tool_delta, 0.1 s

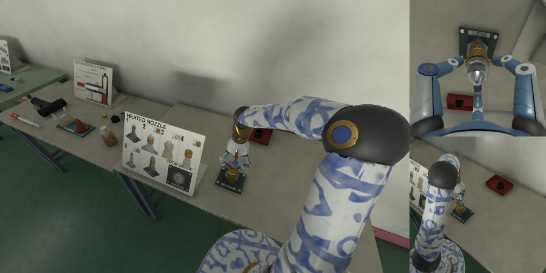R 130 599 433, -1 100 1, -71 -1 71, 60, tips 0 -38 146, 33 19 146, -33 19 146. Base. Camera 752, 0 71 70, 100 0 0

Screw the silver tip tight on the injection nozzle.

R500500500500501447501t500500500i500500500m500500500 B500500500
